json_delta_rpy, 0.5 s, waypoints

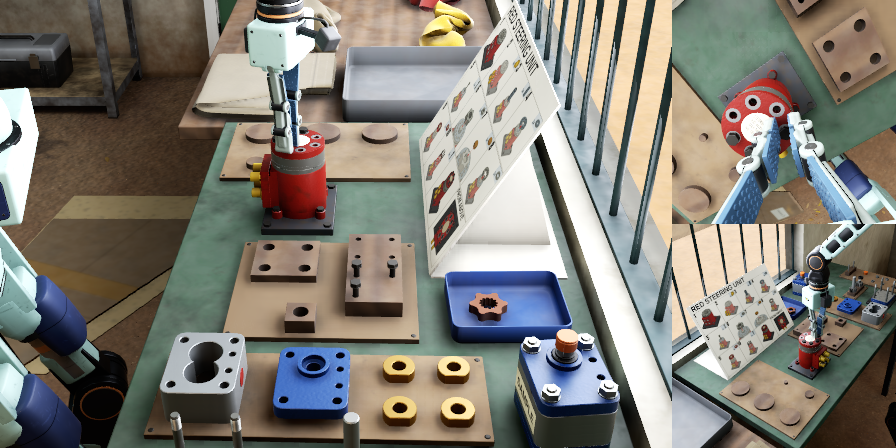R 467 29 968, 0 0 -100, -55 -84 0, 12. Base. Camera 314 -1095 1527, 16 83 -53, 98 -21 -2

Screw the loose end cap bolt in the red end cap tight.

{"arm": {"position": {"x": -7.4, "y": -1.5, "z": -0.2}, "rotation": {"roll": -0.4, "pitch": 0.6, "yaw": -68.3}, "grip": 0.05}, "base": {"forward": -0.1, "left": 0.1, "turn_left": 0.0}}
